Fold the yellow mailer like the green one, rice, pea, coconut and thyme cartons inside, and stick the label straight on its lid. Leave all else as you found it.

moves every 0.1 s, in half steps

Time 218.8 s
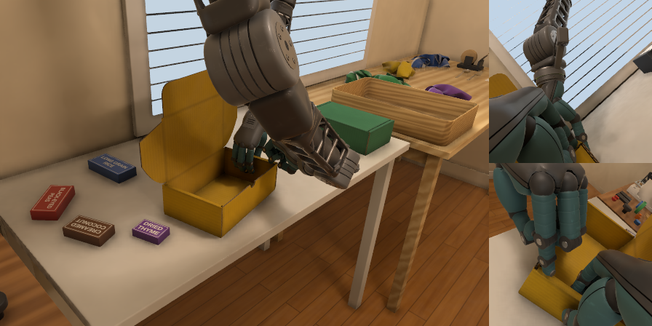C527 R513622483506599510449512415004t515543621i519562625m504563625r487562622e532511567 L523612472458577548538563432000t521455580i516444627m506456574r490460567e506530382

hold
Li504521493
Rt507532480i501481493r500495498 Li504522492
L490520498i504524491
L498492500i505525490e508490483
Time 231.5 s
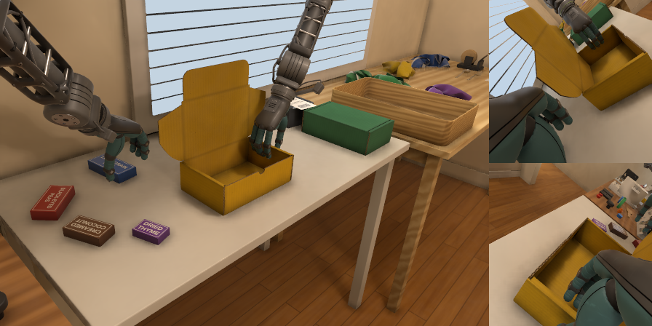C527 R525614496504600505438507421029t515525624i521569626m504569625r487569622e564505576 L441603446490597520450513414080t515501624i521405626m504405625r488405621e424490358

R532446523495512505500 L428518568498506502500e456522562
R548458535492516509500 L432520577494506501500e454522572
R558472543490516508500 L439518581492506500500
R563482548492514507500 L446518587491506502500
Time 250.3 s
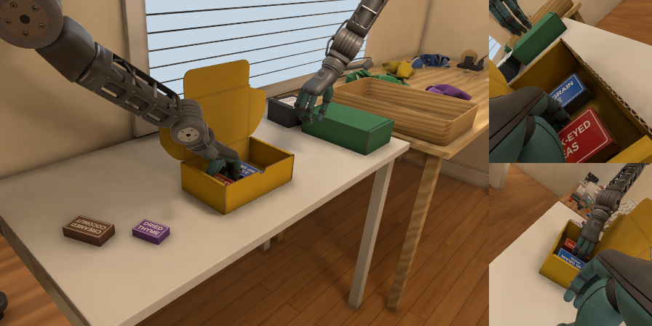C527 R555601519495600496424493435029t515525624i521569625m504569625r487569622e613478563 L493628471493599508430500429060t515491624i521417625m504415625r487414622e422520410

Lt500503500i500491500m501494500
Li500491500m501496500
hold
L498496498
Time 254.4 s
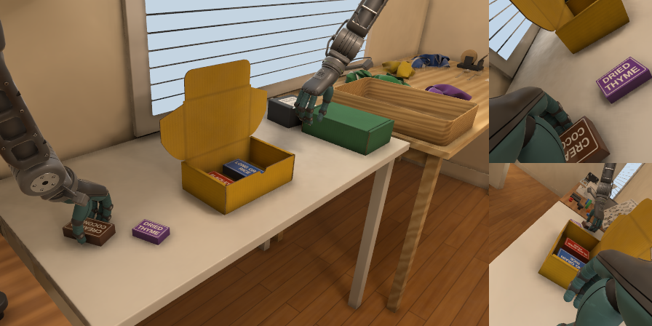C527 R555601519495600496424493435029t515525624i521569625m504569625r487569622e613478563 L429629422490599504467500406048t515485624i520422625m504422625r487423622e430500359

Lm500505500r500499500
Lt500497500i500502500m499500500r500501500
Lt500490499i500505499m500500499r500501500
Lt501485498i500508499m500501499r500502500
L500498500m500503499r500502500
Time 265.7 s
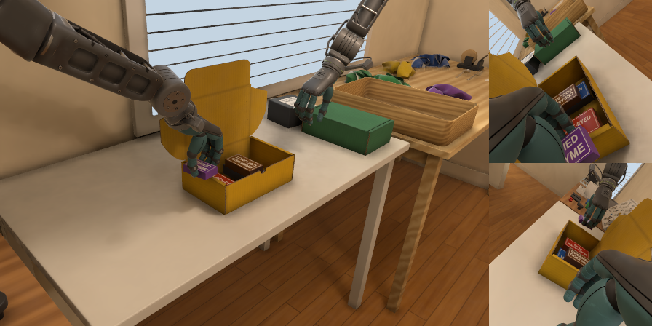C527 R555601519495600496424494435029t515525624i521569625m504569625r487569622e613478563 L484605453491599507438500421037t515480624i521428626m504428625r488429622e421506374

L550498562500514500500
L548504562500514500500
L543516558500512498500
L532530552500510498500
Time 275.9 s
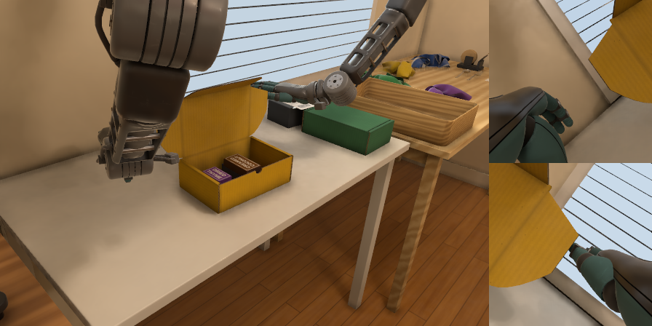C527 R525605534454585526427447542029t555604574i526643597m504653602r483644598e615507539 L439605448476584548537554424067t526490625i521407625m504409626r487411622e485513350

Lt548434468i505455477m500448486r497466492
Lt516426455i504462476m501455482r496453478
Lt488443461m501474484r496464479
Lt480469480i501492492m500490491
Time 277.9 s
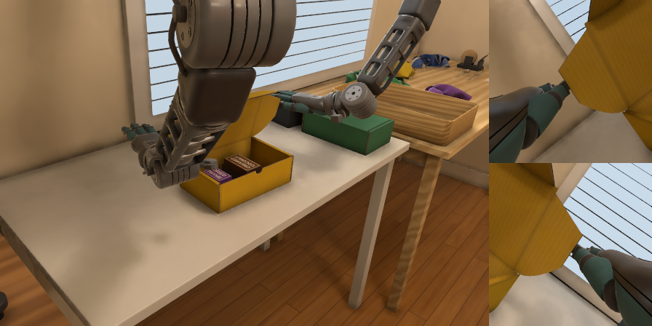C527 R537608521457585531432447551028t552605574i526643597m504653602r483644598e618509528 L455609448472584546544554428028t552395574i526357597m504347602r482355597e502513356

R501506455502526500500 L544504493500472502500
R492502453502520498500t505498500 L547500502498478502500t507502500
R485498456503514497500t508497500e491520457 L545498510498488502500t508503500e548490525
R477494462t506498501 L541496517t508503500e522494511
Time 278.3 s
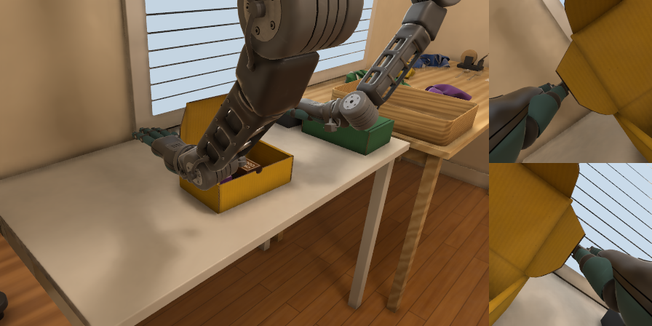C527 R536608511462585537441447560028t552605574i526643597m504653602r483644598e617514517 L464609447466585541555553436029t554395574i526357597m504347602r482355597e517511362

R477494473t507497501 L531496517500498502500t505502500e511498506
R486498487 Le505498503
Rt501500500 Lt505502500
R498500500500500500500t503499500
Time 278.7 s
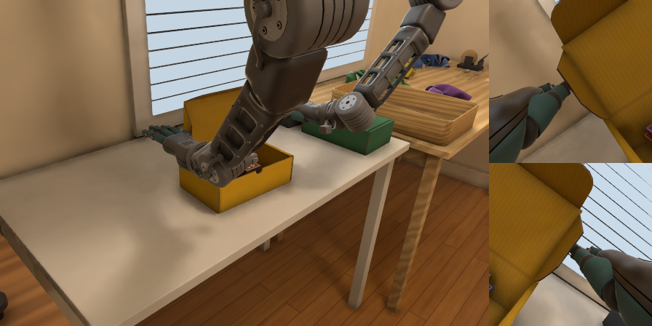C527 R534608508463585538441447561029t555604575i526643597m504653602r483644598e616515514 L468609449465584541555554436030t556396575i526357597m504347602r482355597e518511363

Rt504498500 L500500502
Rt503499500
Rt505498499
Lt503501500
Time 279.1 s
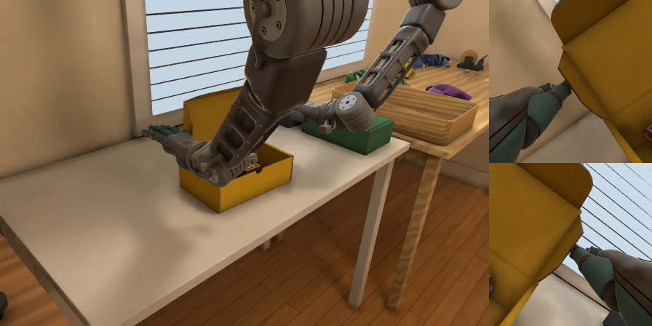C527 R534607508463585538441447561029t555604575i526643597m504653602r483644598e616515514 L468609449465584541555554436030t557397574i526357597m504347602r482355597e518511363

R498500500500492498500 L502500502498508500500
R495496497500478500500t504499499 L505498507498522500500
R489496496500468500500 L504496511500532502500t504502499
R488498497502464500500t506498499 L504496511500536502500t503501499
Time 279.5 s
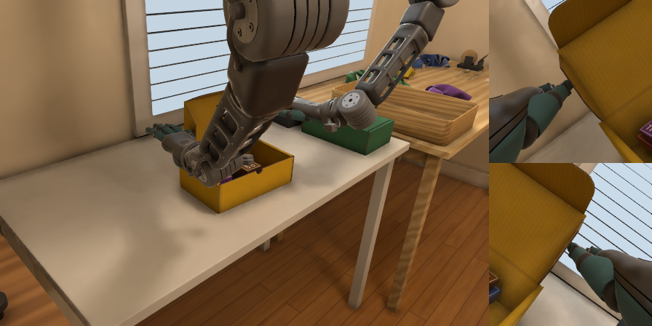C527 R532607507458585532434447553030t556603574i526643597m504653602r483644598e617514519 L469608451471584545546554429030t556396575i526357597m504347602r482355597e511511358

R487498501502464500500t506499499 L502498511500536500500
R487500503500464500500 L499500512500538500500t503501499
R487502505500464500500t504499499 L497502512500538502500
R489504506504464501500t501500500 L496506509499536504500
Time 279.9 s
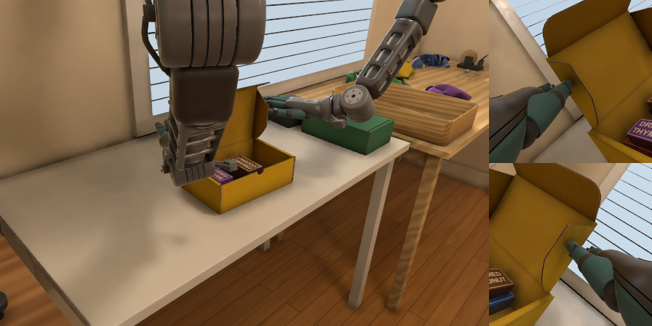C527 R529607507451585521422447534030t558603574i526643597m504653602r483644598e616511530 L469608454483584551526554420030t554396574i526357597m504347602r482355597e492513352

R490506506506464501500 L496508507501536504500t504501499
R492508507505464503500t501500500 L496508507503536505500t505501500
R490510506505464503500t503499500 L494510507505536505500t505501500
R489510504507464504500i503500500 L494510507505536507500t503501500
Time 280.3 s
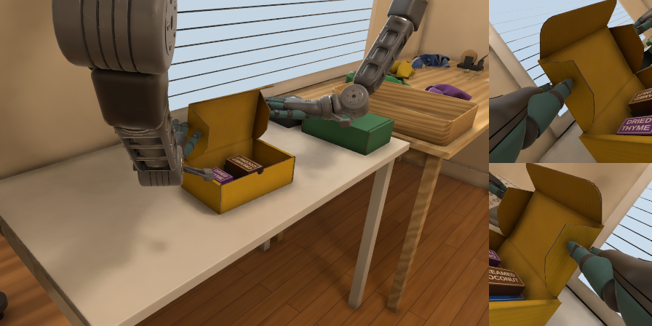C527 R528608509445583510418444511030t558604574i523644597m504653602r483644598e613510539 L468610456494582556503557418030t557396574i524357597m504347602r482355597e472515352

R489512502510464502500t502499501i504500500 L497512505502536509500t502501500i503500501
R488514499512466503500i504500501 L499514506502536511500i504501501
R486516497512466501500t499500501i508499501 L502514509504536511500t502501500i504501502
R489516496512464501500i509498502 L504516509504534511500t502501500i505502502
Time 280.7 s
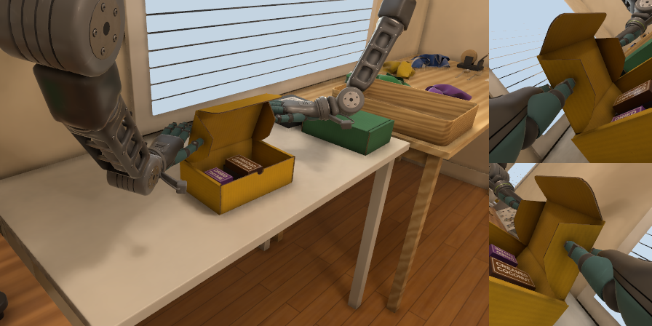C527 R526611509440580501421441487032t561602574i521645595m504653602r483644598e608511546 L467612457504580560479559422031t559397574i522356596m504347602r482355597e457516357

R491514496514464501500t496501500i510499501 L505516507503534513500i506502502
R493514494516466501500t496502500i508499502 L505514503503534515500i506502502
R499518487514472501500t493503500i506498502 L509518496501530513500t498499500i507501502
R511528480508482500500t495502500i505498502 L517526485500518508500i506501501
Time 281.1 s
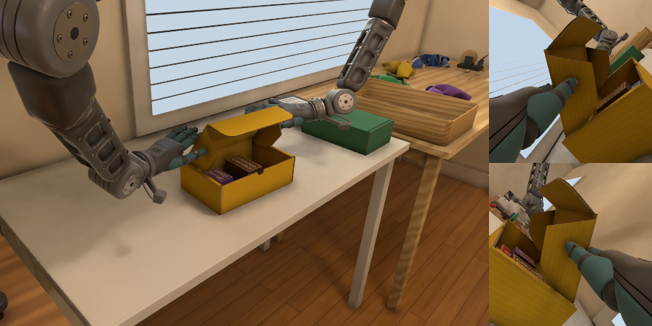C527 R525614508439579493428441463032t559602575i528645595m504653602r483644598e603512550 L468615458512579561456559432032t561398574i526356596m504347602r482355597e448518362

R515528479504492499500t494502500i503499501 L516514473497508505500t497499500i505502502
R509516486t496502499i502498502 L503480466493504503500i504501501
Rt495502499i501497503 L502444464487502503500t496498500i502501501
R499502496i501497503 L526426467479502504500i498500500
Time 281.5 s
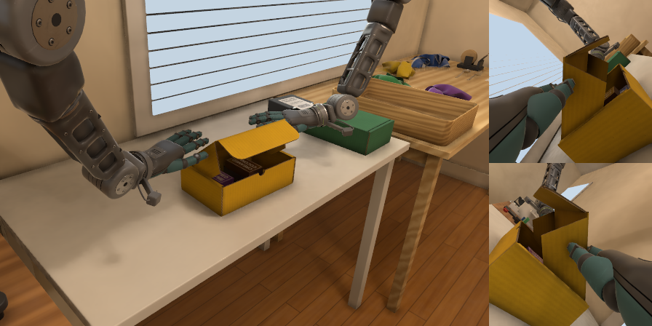C527 R527617506439579492430442459030t556604575i529644595m504653602r483644598e602514549 L469612452513582556452555431030t558397574i531357597m504347602r482355597e445512358

Ri500497503 L562428468475504503500i496500500
Rt495502499i500497503 L583440467475504503500
Rt497502499i500497504 L594458465475504501500
L599478468475504501500
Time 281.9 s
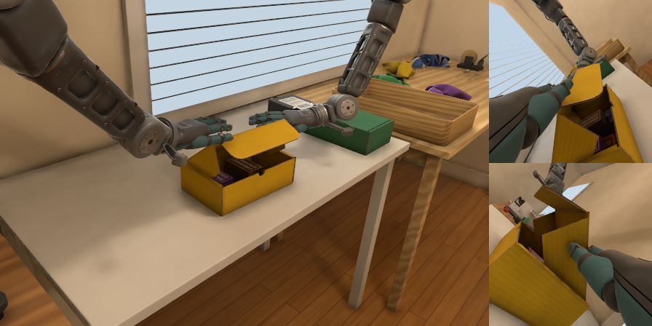C527 R527617506439579492430442459029t554604574i527643596m504653602r483644598e602514549 L485600444512591539449540424029t555396574i527357597m504347602r482355597e441500350

Rt496502500i501497504 L603494477477504501500i499500500
Rt497501500i501497504 L607504488479504502500
L605512498481504502500
Rt496501500 L603520508481504502500
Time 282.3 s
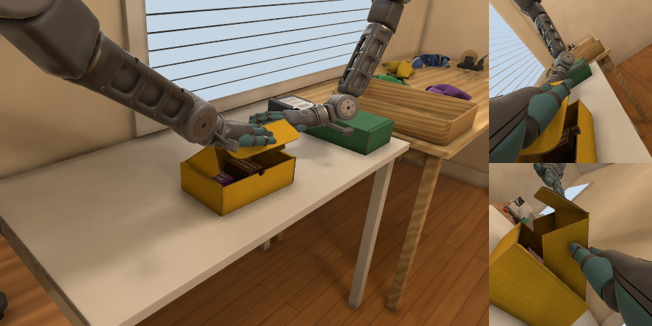C527 R527617506439579492430441459029t554605575i527645596m504653602r483644598e602514549 L507600440511596524447527420029t555396574i527357597m504347602r482355597e446505351

Rt498501499i501497503 L584520510485502501500
Rt499501499 L545510508
Ri501497503 L512502501498500500500
Ri501497503
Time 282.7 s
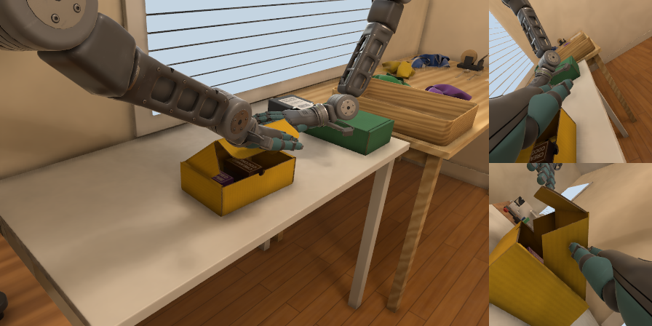C527 R527617506439579492430442459028t554605574i527643597m504653602r483644598e602514549 L518603442511598518446521419029t555396574i527357597m504347602r482355597e451512354

Rt500499500
hold
Ri501498503 L500502500
Rt499500501 L505516507500498500500
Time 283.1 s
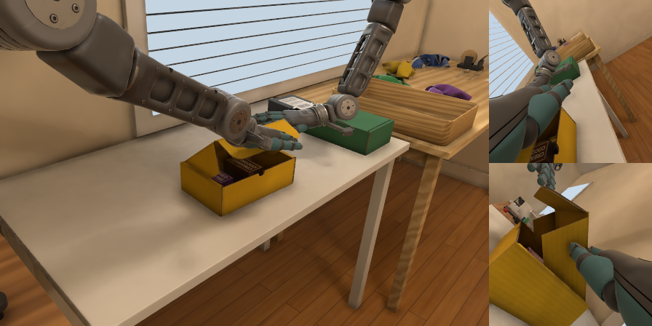C527 R527617506439579492430442459029t554604574i527643598m504653602r483644598e602514549 L518603442511598518446521419029t555396574i527357597m504347602r482355597e451512355

Rt499500501i501498502 L509532516500494500500
L499540524
Rt499501500 L481536529
L464528535
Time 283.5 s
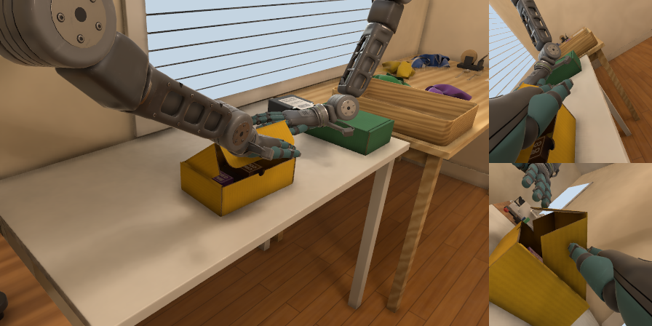C527 R527617506439579492430442459028t555604575i527641599m504653602r483644598e602514549 L518610446511598519448522417029t555396574i527357597m504347602r484354597e454517358

L463520537r498501501
Rt501500500 L474512527
Ri501500500 L487504514
Ri502500500 Lr495501501
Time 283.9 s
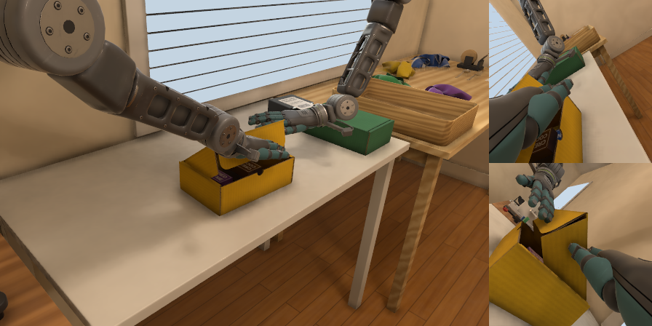C527 R527617506439579492429442460028t554604575i526642599m504653602r483644598e602514549 L513613451511598519447522418029t555396574i527357597m504347602r488354597e449519363

Rt499500500 Lr494502501
Rt502500499i503500500 Lr493502502
Ri503501500 L490504508r492502502
R501500496i503501499 L485510511r491502503
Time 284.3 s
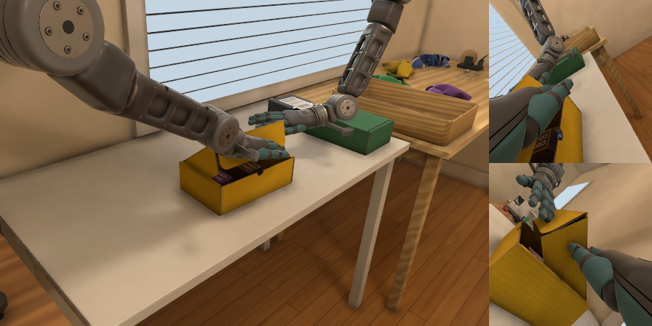C527 R527617506439579492429442460029t555604574i526643597m504653602r483644598e602514549 L513613451511597519447522418029t555396574i527357597m504347602r489355597e449519363

R514506483502498500500t502499500 L492522507r490503503
R530512468500494498500t502499500i502497503 L505532495r489502502
R543518462497494495500t501500500i504501498 L518532481r488500500
R546522469495496493500i505502496 L521526478r488498497
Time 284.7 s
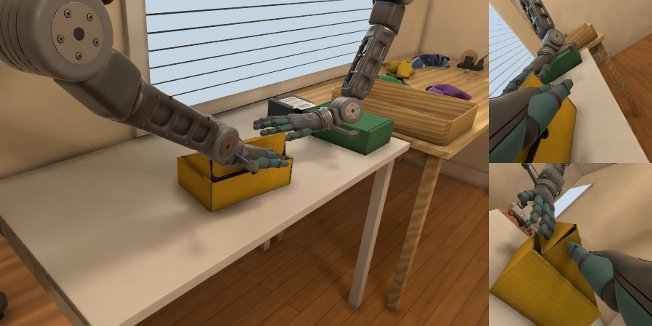C527 R531619501440580490429442459029t557603574i525641600m504653602r483644598e603515547 L514618450511598519447522418029t555396574i527357597m504347602r483359601e452521364

R533518481t499501500 L516516485
R518510492i506502496 L505506495r493497496
Rt498500500i506501497 Lr494497496
Ri506501497
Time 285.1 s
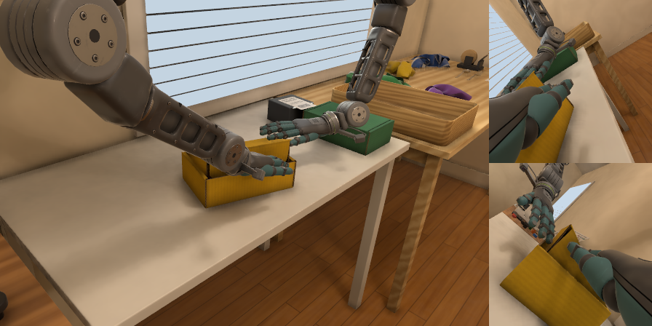C527 R535621499442581488428443460029t556604574i526644597m504653602r483644598e603515546 L516621447511598518447521418029t555396574i527357597m504347602r478358600e455521363

R505504495500500498500i505497501 L500496500r495496495
R518508483499510494500e507502487 L504484480
R531510470498524489500i505498499e521502468 L505470458r496497495
R541512460499530485500i504499498 L483464447r497497496
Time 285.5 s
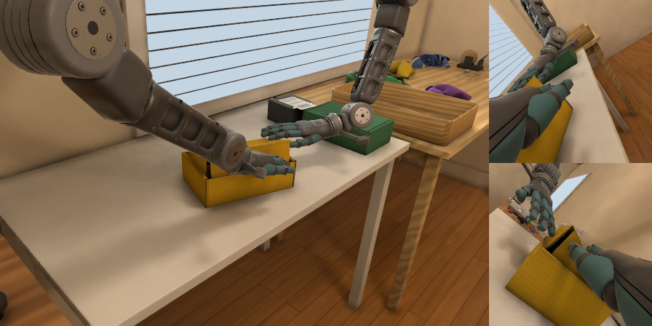C527 R538622497445583492423445468030t555604574i528644594m504653602r483644598e605516543 L516618443511598518448521417029t555396574i527357597m504347602r475355597e456518359

R541514460498530483500i504499499 L453464453r504499499
R532518474497524477500i501498502 L431464460r508501502
R528522484496514471500i500496506 L429464460
R523524491497506477500i499496507m500500501 L431464460r504501501
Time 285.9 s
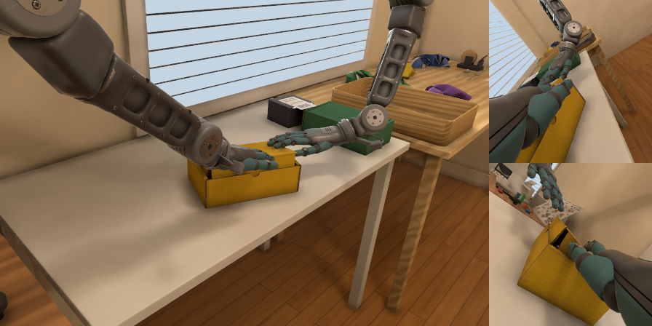C527 R545625490457590497411457483032t555604574i531647589m504655600r483644598e610515536 L504610434510598518448521417029t555396574i527357597m504347602r481355597e447506352

R513524497i499496507m501499502 L436464464
R506518499i498496506m501497504r500499501 L458476477
Rt498500501m501498502r500499502 L484492490
R505508503t499500502i497497504m501498502
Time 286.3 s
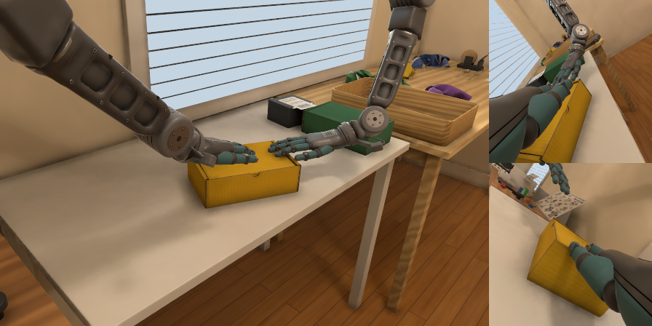C527 R546628490460591496410460485031t555605572i530645594m504656599r482647595e610516534 L495605429511598518448521417029t555396574i527357597m504347602r482355597e441498349

Rt499500503i497497504m501497503r500498503
Rt500499503i497496505m501495506 L500500502
R503502503t502498503i497496505r500498502 L481506512500504500500
R503494503t501498503i497496505m501495506 L460512524500508498500
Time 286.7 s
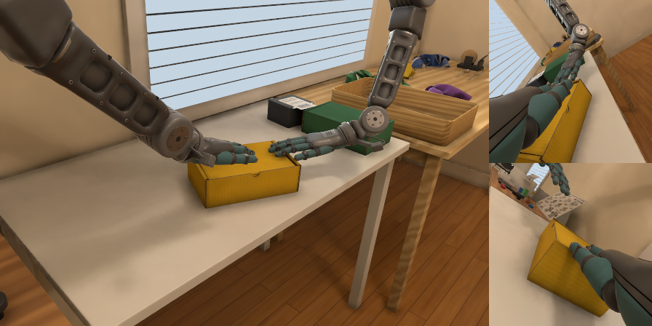C527 R547628489460591496410460485029t554605574i528644596m504655600r482646596e610516535 L494606429511598518447521418029t555396574i527357597m504347602r482355597e439498351

R503490505i497496505r501498502 L446516533502512498500
R508482502t501499501i497496505m501496505 L443516535503514497500e441508553
R510472500t501500499m501497503 L436518539503514497500
R515460499t502500499i500501499m500500499r500501499 L429520544503516497500
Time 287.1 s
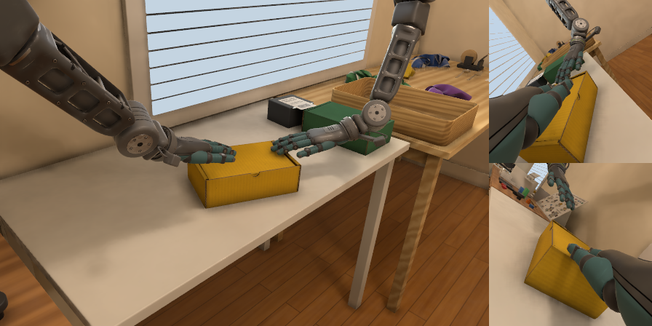C527 R548624490461592497409461484026t555603576i525640601m505650606r483644598e612512536 L482609437514597519440524424029t555396574i527357597m504347602r482355597e427500361

R521452498t500500499i502503496m499503497 L420522550503518497500
R525446497i502504496m499503496 L415524553503520495500
R526444495t501500499 L414524555505520495500
R521452496t496502500 L429520546505516497500
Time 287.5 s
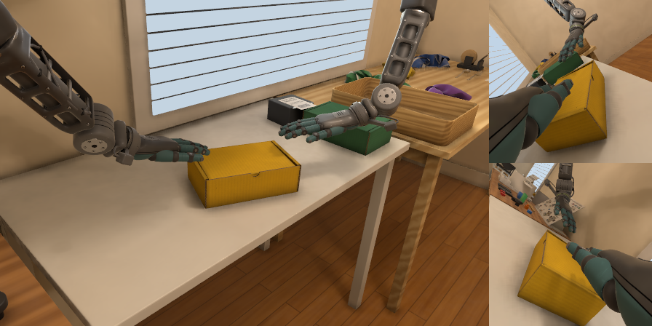C527 R553613489461592497409461484030t557603574i527644597m504652603r483645597e617504540 L465614448520596520430528434029t555396574i527357597m504347602r482355597e418502375

R511474498t498501500m500501499 L460510526
R502492498t499500500i500501499
R500500498
Ri500501499 L502500500
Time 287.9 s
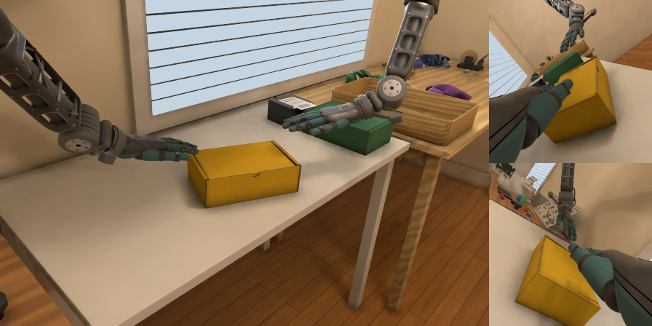C527 R554609489461592497409461484030t555604574i527645596m504654601r483645597e618501541 L460615451522596520428529437029t555396574i527357597m504347602r482355597e416503378

Rt501500500
Ri500499501
Rt507495503i499495505m500499502
Rt521473517i498486515m500490510r500496505
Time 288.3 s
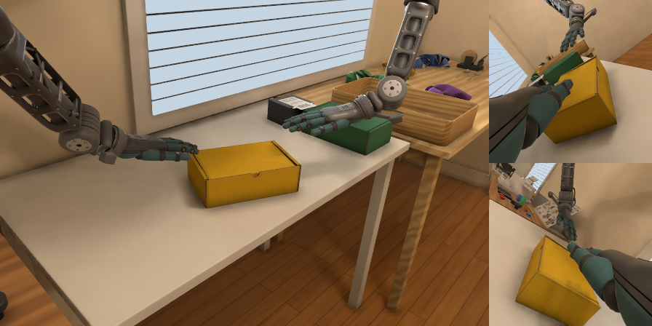C527 R554609489461592497409461484030t557603575i526643598m504653602r483645597e618501541 L460615452521596520428529437029t555396574i527357597m504347602r482355597e417503378

Rt517444535i496475521m500474519r502486513
Rt488419545i495468522m500467519r504474519
Rt442410533i497477514m500468513r504474516
Rt448440515i498487506r503479510
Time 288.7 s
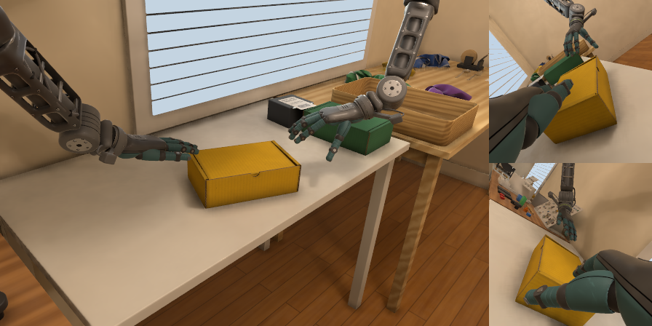C527 R554609489461592497409461484078t553521624i521611622m504618624r486621616e618501541 L460615452521596520428529437029t555396574i527357597m504347602r482355597e417503378

Rt464467500m500488502r501486505
Rt486488497i500498501
R500500502t493501500i500496502m500493500r500493501
R500498518496512499500t497515501i500488502m500487500r500486501
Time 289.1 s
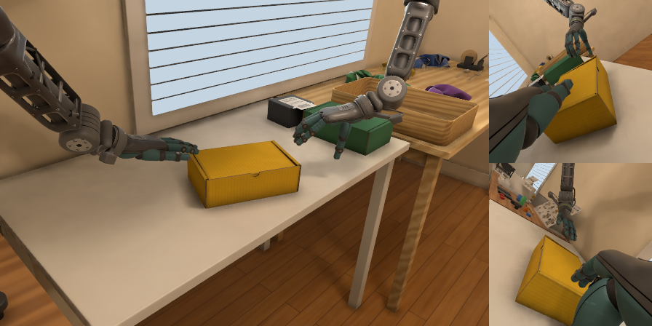C527 R554609489461592497409461484096t516490624i521605624m504606626r487606621e618501542 L460615452521596520428529437029t555396574i527357597m504347602r482355597e417503378

R499494541494526501500i500488501r500487500e500494508
R499494551493534503500t500511499i500493499m499489499r500488500
R498494555493536505500t500509500i500496498m499489500r500488500
R499494553493538505500t500512500i500493499m500488500r500488500
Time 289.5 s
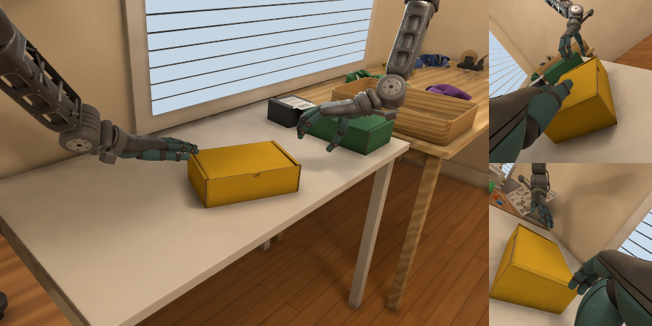C527 R554608499460591501409460506069t515507624i521591626m504590625r487589622e619500542 L460615452521596520428529437029t555396574i527357597m504347602r482355597e416503378

R499494553495538505500t500512500i500489500m500488500r500488500
R499494551497536505500t500503500i500489500m500489500r500495500
R499494551497536503500t500502500i500490500m500495500r500495500
R497494553497538503500t500502500i500495500m500497500
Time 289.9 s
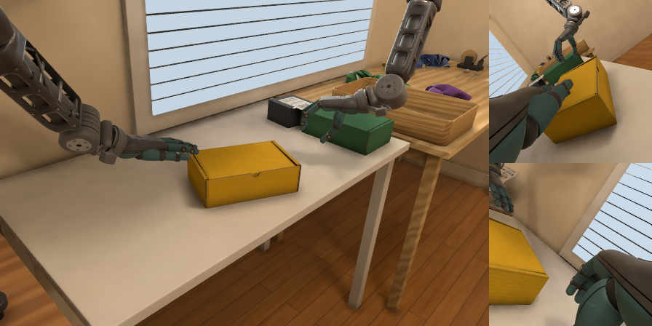C527 R554607510458590509415457532047t515515625i521578626m504577625r487578622e620499541 L460615452521596520428529437029t555396574i527357597m504347602r482355597e416503378

R497494551499538506500t500499500i501500500
R497494551501538506500t500505499i500497499m500497499
R498494549501538504500t500502500i500498500m500499500
R498494549501536504500t500505499i500496500m500499500
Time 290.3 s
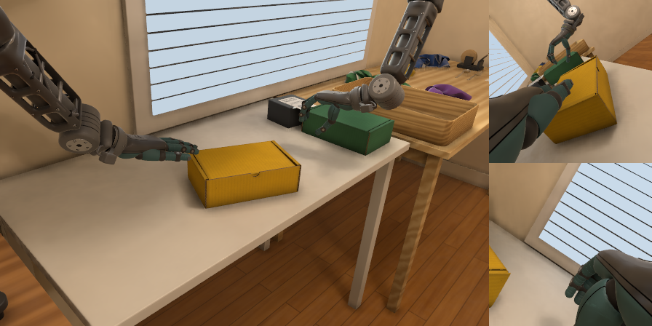C527 R553605521459589520429455554040t515519624i521575625m504574625r487576622e621499538 L460615452521596520428529437029t555396574i527357597m504347602r482355597e416503378

R498494549501536504500t500499500i500500501m500501500
R496494548503538503500i500501500
R496494546503538503500
R496494546503536503500e497512485
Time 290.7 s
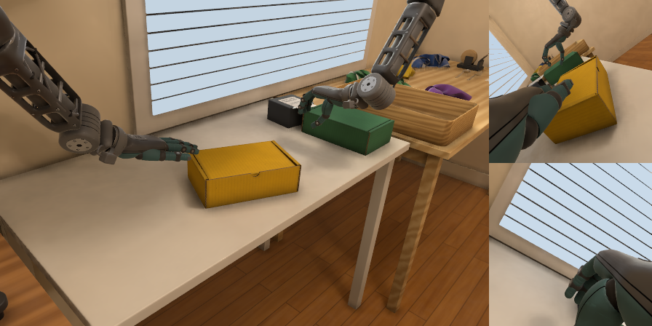C527 R553604532463587532447452570041t515519624i521575625m504575625r487576622e622501534 L460615452521596520428529437029t555396574i527357597m504347602r482355597e416503378

R496494548504536501500e497512487
R494494548504538501500
R494494546504538501500
R497494544504538499500
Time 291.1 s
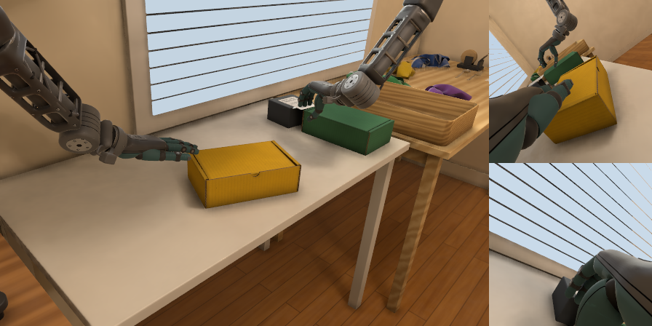C527 R552603543473586543469450581042t515518624i521575625m504575625r487576622e621504531 L460615452521596520428529437029t555396574i527357597m504347602r482355597e417503378

R496494546504538499500
R494494546502536498500
R495494544502536498500
R495494544503538497500
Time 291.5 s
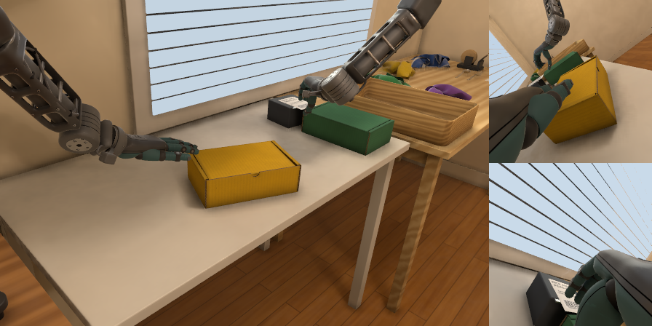C527 R552602553486585550491448585042t515518624i521575625m504575625r487576622e620508526 L460615452521596520428529437029t555396574i527357597m504347602r482355597e417503378

R495494544503538497500
R494494546503536497500
R494494546503536497500e474534486
R495494544501538496500
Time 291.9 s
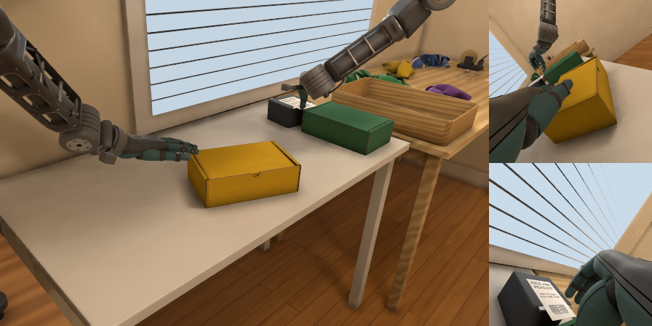C527 R551601562503584553513447584042t515518624i521575625m504575625r487576622e616515521 L460615452521596520428529437029t555396574i527357597m504347602r482355597e417503378

R495494544501538494500
R495496544499536494500
R493496543499534496500
R496496530501524496500
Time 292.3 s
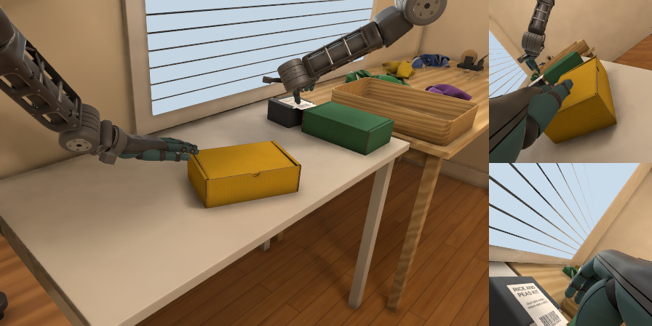C527 R551600571520584550533446578042t515518624i521575625m504575625r487576622e608522518 L460615452521596520428529437029t555396574i527357597m504347602r482355597e416503378

R499498512500510498500
hold
R500500500500500500500
hold
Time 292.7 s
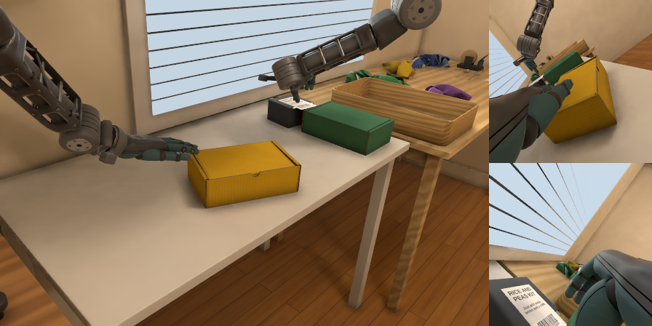C527 R551599573523584549536446576042t515518624i521575625m504575625r487576622e606524518 L460615452521596520428529437029t555396574i527357597m504347602r482355597e417503378

R501516504
R504538511500502500500
R505546515
R504542517
